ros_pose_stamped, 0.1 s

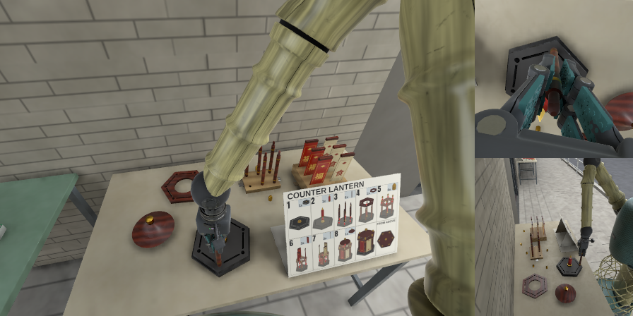R 440 39 182, 0 1 -100, 11 99 1, 11. Base. Head -3 40. Camera 135 -4 759, 76 -4 -65, -5 -100 0
pose: {position: {x: 0.4405, y: 0.0391, z: 0.1823}, orientation: {x: -0.056, y: -0.998, z: -0.003, w: 0.002}}
gripper: {position: 0.0105}
base: {forward: 0.0000, left: 0.0000, turn_left: 0.000}
head: {pan: -0.053, tilt: 0.703}

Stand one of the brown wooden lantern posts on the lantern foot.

pose: {position: {x: 0.4406, y: 0.0390, z: 0.1741}, orientation: {x: -0.056, y: -0.998, z: -0.004, w: 0.002}}
gripper: {position: 0.0000}
base: {forward: 0.0002, left: 0.0000, turn_left: 0.000}
